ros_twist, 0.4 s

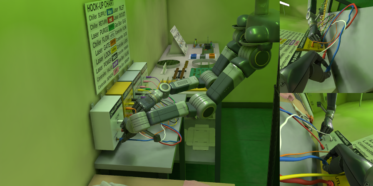R 635 163 84, 64 33 -69, 8 87 49, 3, tips 11 34 124, 17 58 126, 7 45 63, -10 43 56, -22 42 51. L 636 362 86, 62 -13 -77, 5 99 -14, 4, tips 13 -33 125, 16 -59 126, 7 -45 63, -10 -43 56, -22 -42 51. Base. Camera 266 1499 730, 23 -91 -34, -97 -21 -8

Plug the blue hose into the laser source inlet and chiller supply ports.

right_twist: {linear: {x: 0.000, y: 0.000, z: 0.000}, angular: {x: 0.00, y: 0.00, z: 0.00}}
right_gripper: {position: 0.000}
right_thumb: {thumb_x: 0.000, thumb_y: 0.000, thumb_z: 0.000}
right_index: {index_x: 0.000, index_y: 0.000, index_z: 0.000}
right_middle: {middle_x: 0.000, middle_y: 0.000, middle_z: 0.000}
right_ring: {ring_x: 0.000, ring_y: 0.000, ring_z: 0.000}
right_little: {little_x: 0.000, little_y: 0.000, little_z: 0.000}
left_twist: {linear: {x: 0.000, y: 0.000, z: 0.000}, angular: {x: 0.00, y: 0.00, z: 0.00}}
left_gripper: {position: 0.000}
left_thumb: {thumb_x: 0.000, thumb_y: 0.000, thumb_z: 0.000}
left_index: {index_x: 0.000, index_y: 0.000, index_z: 0.000}
left_middle: {middle_x: 0.000, middle_y: 0.000, middle_z: 0.000}
left_ring: {ring_x: 0.000, ring_y: 0.000, ring_z: 0.000}
left_little: {little_x: 0.000, little_y: 0.000, little_z: 0.000}
cmd_vel: {linear: {x: 0.000, y: 0.000}, angular: {z: 0.000}}
